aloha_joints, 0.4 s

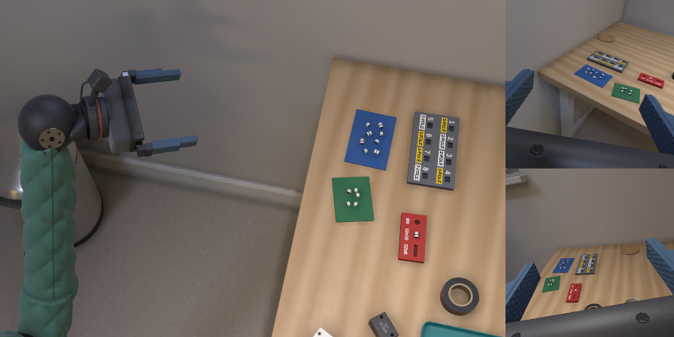R joints 51 30 -32 97 -86 45 -36, 908 -58 333, 41 91 -7, 91 -40 6, 110. L joints 13 10 43 136 46 -86 151, 610 539 237, 97 -8 -25, -11 -99 -12, 110. Torso joints 586. Camera 511 -98 1230, 15 44 -89, 93 -37 -3
[0.234, 0.174, 0.748, 2.367, 0.805, -1.505, 2.632, 1.00, 0.888, 0.517, -0.565, 1.693, -1.496, 0.791, -0.627, 1.00, 0.586]

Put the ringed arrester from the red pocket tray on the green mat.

[0.299, 0.172, 0.541, 2.275, 0.680, -1.566, 2.664, 1.00, 0.888, 0.518, -0.565, 1.694, -1.496, 0.790, -0.627, 1.00, 0.586]
